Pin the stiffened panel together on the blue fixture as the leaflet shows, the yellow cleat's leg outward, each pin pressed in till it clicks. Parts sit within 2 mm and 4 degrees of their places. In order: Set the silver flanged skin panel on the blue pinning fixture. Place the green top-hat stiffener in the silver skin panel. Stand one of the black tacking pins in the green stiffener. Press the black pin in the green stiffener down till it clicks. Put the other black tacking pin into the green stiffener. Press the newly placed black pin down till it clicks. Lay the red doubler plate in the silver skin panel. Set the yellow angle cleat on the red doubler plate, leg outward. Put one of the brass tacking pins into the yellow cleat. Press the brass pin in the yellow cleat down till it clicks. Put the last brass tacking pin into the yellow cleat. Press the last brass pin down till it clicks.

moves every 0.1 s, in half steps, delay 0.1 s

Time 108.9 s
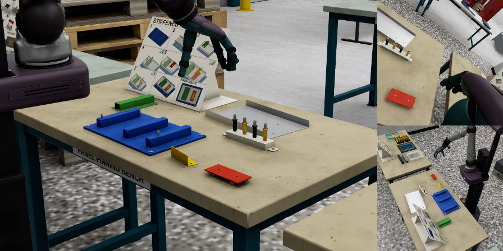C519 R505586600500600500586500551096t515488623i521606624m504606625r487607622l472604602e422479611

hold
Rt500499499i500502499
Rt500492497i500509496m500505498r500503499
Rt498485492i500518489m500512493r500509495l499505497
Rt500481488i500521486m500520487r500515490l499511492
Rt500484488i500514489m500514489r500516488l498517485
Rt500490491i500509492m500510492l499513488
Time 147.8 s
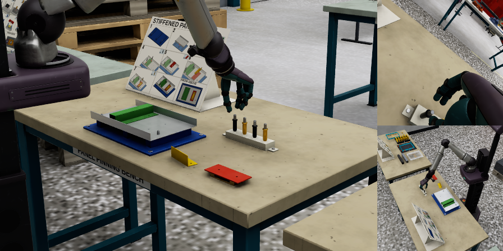C519 R530640696500600500574500567026t515526624i523567626m506567626r490540566l479539560e482518629

R497550497
R497548497
R499540497
R498522499
hold
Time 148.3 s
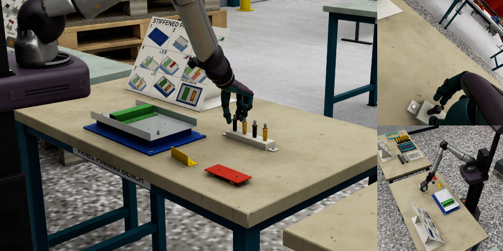C519 R530648696500600500574500567026t515526624i523567626m506567626r490540566l479539560e487528626

R498502499
Rt500505500i500494500m500494500
hold
Ri500494499m500494499
Rt500504500i500494499m500494499
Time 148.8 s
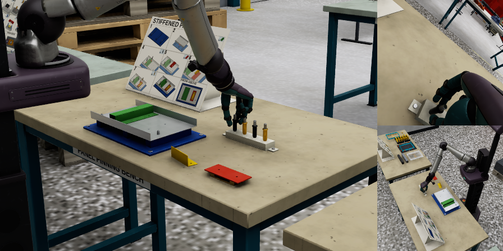C519 R530650696500600500574500567018t515530624i524563626m506563626r490540566l479539560e488529625

Ri500495500m500495500
Rt500504500m500495500
Rt500504500i500496500m500495500
Rt500502500i500495500m500499500
Rt500499500i500495500
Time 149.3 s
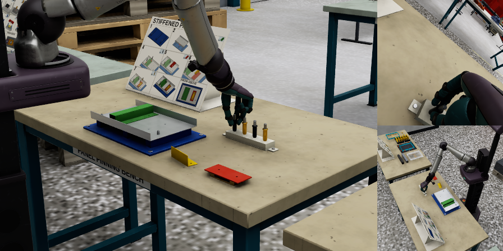C519 R530650696500600500574500567007t515534624i524556625m506556626r490540566l479539560e488529625

Rt500503499i500500499m500498499
R498498499i500501499m500497499r500500499l500500499
R498490499i500502500r500500498l500501498
R498480499
R498468499
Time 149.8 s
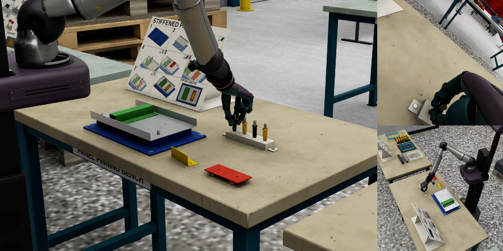C519 R530650696500600500574500567006t516534624i524554625m507556626r490540565l479539559e488529625

R498462499i500499500
R498462499
R498468499
R496480498
hold
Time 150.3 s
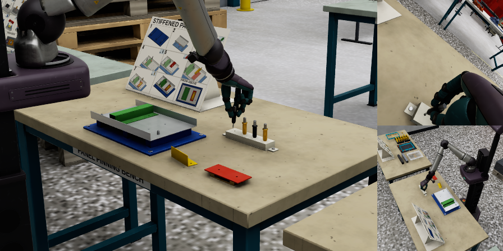C519 R530643696500600500574500567006t516534624i524555626m507555626r490540564l479540558e484522628

R498496499
hold
hold
hold
R496484500501502498500
R488468502501504498500
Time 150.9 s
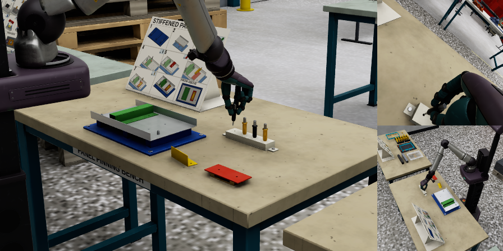C519 R530642696500600500574500567006t516534624i524555626m507555626r490540564l479540558e484520628

R468450511499506497500e475458503
R442444520499506497500e471452503
R415450534500508496500
R394462543500510496500
R379478548500512496500
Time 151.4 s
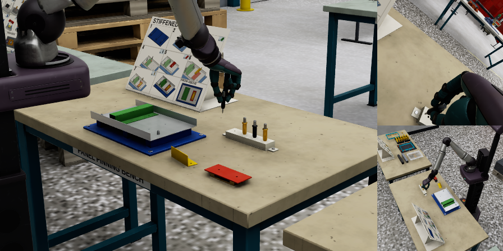C519 R519632700502600500578498563006t516534624i524555626m507555626r490540564l479540558e479513628

R375490548500512496500
R372496549500510496500e505508545
R374498550500510496500e507512557
R374500550500510496500e507516574
R374500550499512497500e503518588
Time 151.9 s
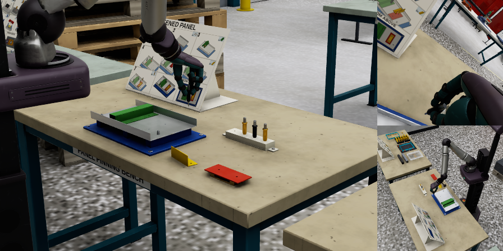C519 R493630711506600500582495556006t516534624i524555626m507555626r490540564l479540558e479512635

R372504549499512497500e500524601
R377510547500512496500e497532609
R393526541500510496500e499546610
R416540533499508497500e501556600
R449546518e503554572
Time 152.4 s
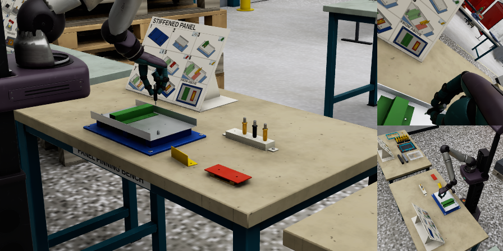C519 R468633721508600499587493549006t516534624i524555626m507555626r490540564l479540558e479518656

R475544507498502499500e507548546
R492528499
R497514497
hold
hold
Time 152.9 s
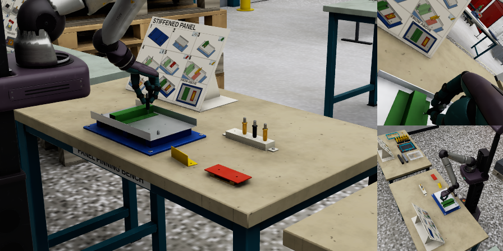C519 R463640723509600498587493548006t516534624i524555626m507555626r490540564l479540558e480527666

hold
hold
hold
R502498496
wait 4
R498500499
R498502499
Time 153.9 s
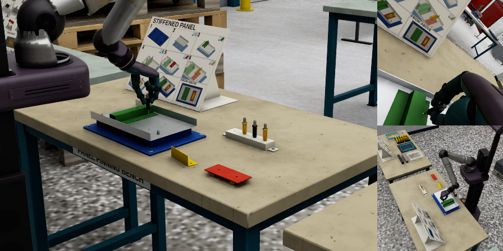C519 R464640723509600498587493548006t516534624i524555626m507555626r490540564l479540558e480527666

R498504499
R499506497
R500506496
R500506496
R500508496
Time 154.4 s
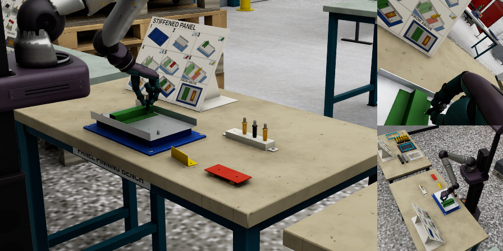C519 R464642723509600498587493548006t516534624i524555626m507555626r490540564l479540558e480528667

R499510497
R499512497
hold
hold
hold
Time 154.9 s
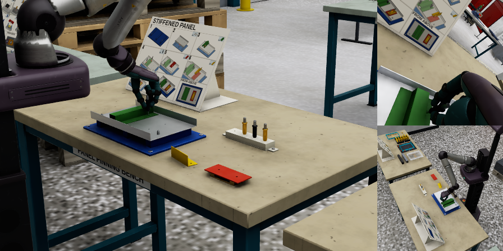C519 R464644723509600498587493548006t515534624i524555626m507555625r490540564l479540558e481529667

hold
R499492497
R499486497
R501486498
R499490497
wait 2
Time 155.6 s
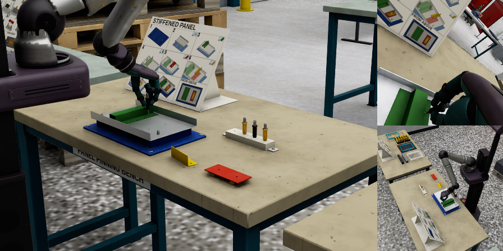C519 R464642723509600498587493548006t515534624i524555626m507555625r490540564l479540558e480528667

hold
R501500498
R501504498
R501506498
R499506497
R499506497
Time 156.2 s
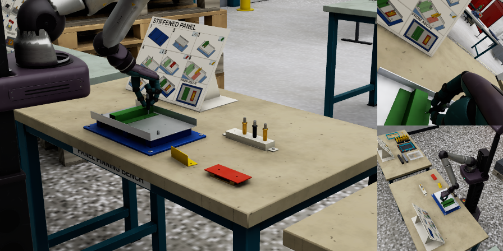C519 R464643723509600498587493548006t515534624i524555626m507555625r490540564l479540558e480528667

R499506497
R499506497
R499506497
R500508496
R500510496
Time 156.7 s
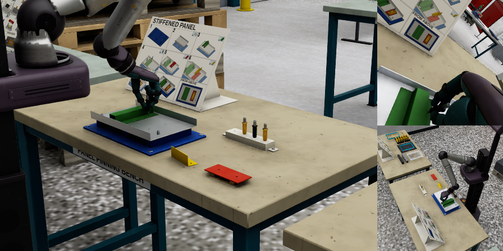C519 R464644723509600498587493548006t515534624i524555626m507555625r490540564l479540558e480529668

hold
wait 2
Rt500502500m500499500
Rt500501500m500499500
Rt500499500i500501500m500501500
Rt500497500i500504500m500503500
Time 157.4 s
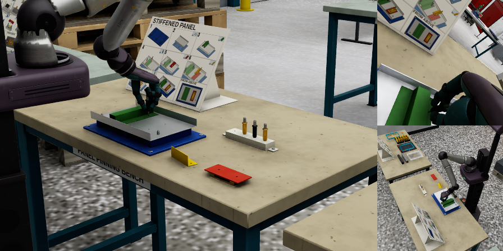C519 R464645722509600498587493548006t515534625i524555626m507555626r490540564l479540558e481530668

Rt500495500i500506500m500506500
Rt500494500i500509500m500509500r500500501l500500501
Rt500498500i500506500m500506500
Rr500500502
Rr500500501
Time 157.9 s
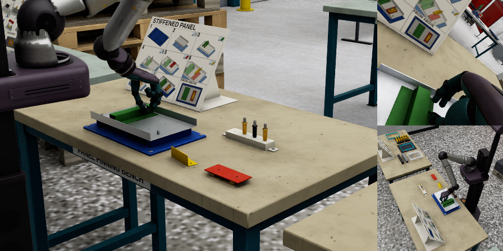C519 R464645722509600498587493548020t515528625i524564626m507564626r490540565l478540559e481531668

R499488497t500501500l501499501
R499476497
R499460497501500503500e497470475
R500452496501500507500
R494454487504500512500
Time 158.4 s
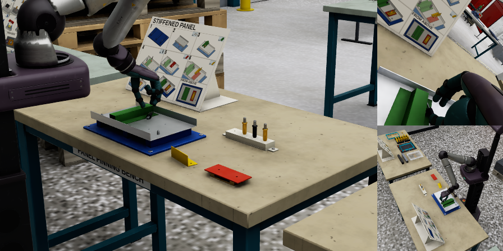C519 R464642723509600498587493548020t515530625i524564626m507564626r490540566l479539560e480528667

R490464477504500512500
R488482476504500510500
R489500480503500508500
R492512488
R497516492
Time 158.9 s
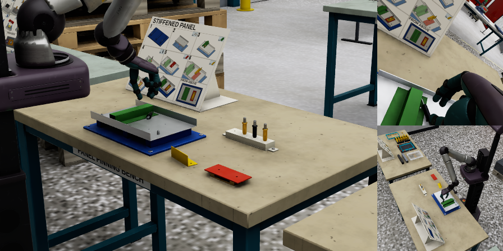C519 R462636719501600501588499548020t515530625i524564626m507564626r490540566l479539560e480522658

R502514496
R503512499
R501512498
R499510497
hold
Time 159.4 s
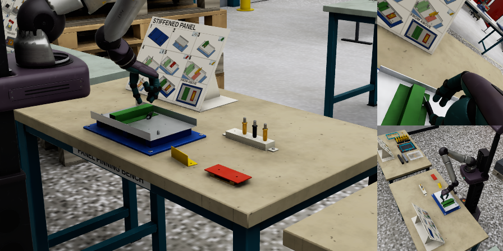C519 R462639719500600501588500548020t515530625i524564626m507564626r490540566l479539560e481524659

hold
hold
R496498498500514500500t500498500i500502500m500502500
R492496499500530500500t500496500i500503500m500504500
R487496501500540500500e495518535
